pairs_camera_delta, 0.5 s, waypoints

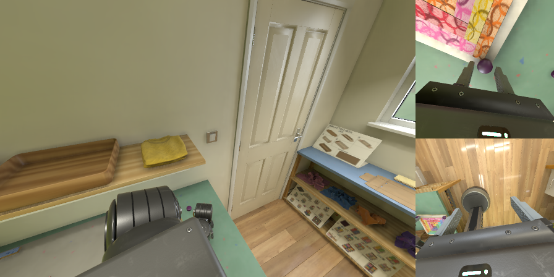R 492 412 64, 0 88 47, 49 41 -77, 110. L -18 512 715, 0 88 47, -43 -42 80, 46. Base. Head 61 28. Camera 848, 0 -88 -47

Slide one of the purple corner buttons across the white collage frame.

R: position x=-1 y=+0 z=+0 rotation rx=+0.0 ry=+0.0 rz=-0.1 | L: position x=+0 y=+4 z=+2 rotation rx=+0.1 ry=+0.0 rz=+0.0 grip=-21 | base forward=+0 left=+0 turn_left=+0.0 | head pan=-0.1 tilt=+0.1
